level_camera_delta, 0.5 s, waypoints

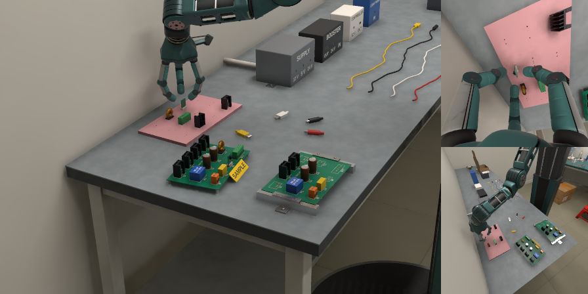R -126 710 1645, 0 100 0, 12 0 -99, 35, tips 0 -25 153, 23 13 153, -23 13 153. Base. Camera 763, -2 47 88, 100 4 0

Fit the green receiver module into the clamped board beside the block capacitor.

R500519500500500500475t500512496i485491495m515491495 B500500500
